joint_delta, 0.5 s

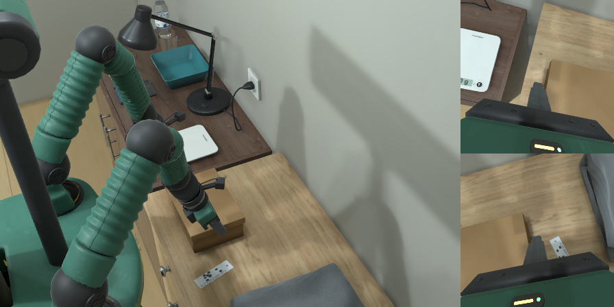R joints -25 43 24 114 102 -31 111, 443 84 937, 38 0 -93, 1 -100 0, 0. L joints 20 33 -10 131 106 16 49, 440 357 936, 38 1 -93, 1 -100 0, 0. Torso joints 727. Camera 115 -1024 2193, 24 72 -65, 93 -37 -7

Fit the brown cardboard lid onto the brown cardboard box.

R545441539521573485417500 L525434504492214496766500
